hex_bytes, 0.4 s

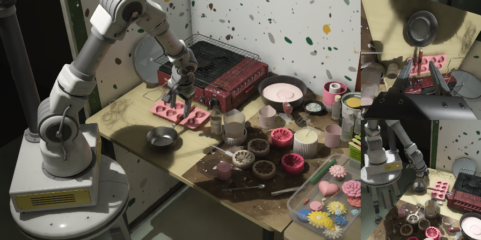R -79 1069 1437, -13 94 33, -74 -31 60, 45. Camera 1179, -4 61 79, 100 7 0

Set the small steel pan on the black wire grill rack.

8067F5932800800800700
